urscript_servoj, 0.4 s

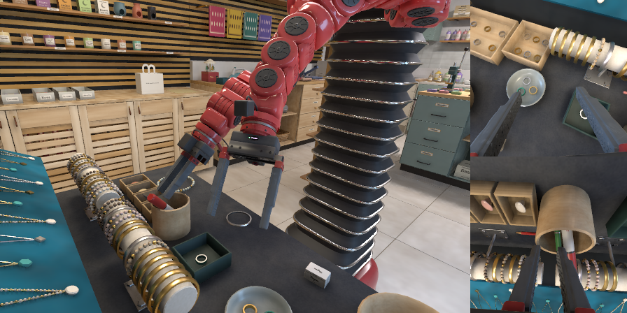R joints -34 15 8 12 -11 -19 33, 782 4 93, 68 -6 -73, 7 100 -1, 24. L joints 38 34 -31 -12 -40 -10 -92, 767 237 145, 54 30 -79, 48 -88 -1, 80. Torso joints 749. Camera 1012 511 385, -61 -71 -36, -77 64 4
servoj([-0.5896, 0.2665, 0.1413, 0.2015, -0.1946, -0.3234, 0.5734]) # right
rq_move(179) # right
servoj([0.6580, 0.5976, -0.5468, -0.2124, -0.7069, -0.1786, -1.6130]) # left
rq_move(1) # left
set_torso([0.749])

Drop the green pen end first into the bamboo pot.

servoj([-0.5945, 0.1918, 0.1773, 0.3661, -0.0927, -0.4722, 0.5531]) # right
rq_move(7) # right
servoj([0.6608, 0.5977, -0.5487, -0.2118, -0.7041, -0.1792, -1.6149]) # left
